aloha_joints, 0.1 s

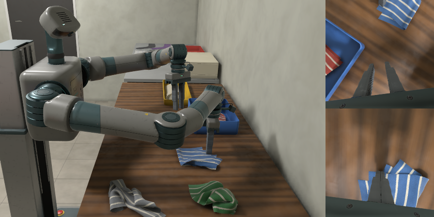R joints 85 15 -82 78 -97 95 63, 683 -42 15, 0 -1 -100, -2 -100 1, 0. L joints 89 40 -70 112 -84 100 27, 558 161 137, 4 -14 -99, -72 -69 6, 30. Torso joints 569. Base. Camera 449 -1204 676, 2 93 -37, 100 -2 2
[1.548, 0.697, -1.221, 1.958, -1.463, 1.742, 0.468, 0.23, 1.476, 0.267, -1.430, 1.355, -1.692, 1.666, 1.097, 0.00, 0.569, 0.000, 0.000, 0.000]

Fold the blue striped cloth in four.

[1.549, 0.697, -1.221, 1.957, -1.463, 1.742, 0.468, 0.23, 1.476, 0.263, -1.430, 1.355, -1.692, 1.667, 1.100, 0.19, 0.569, 0.000, 0.000, 0.000]
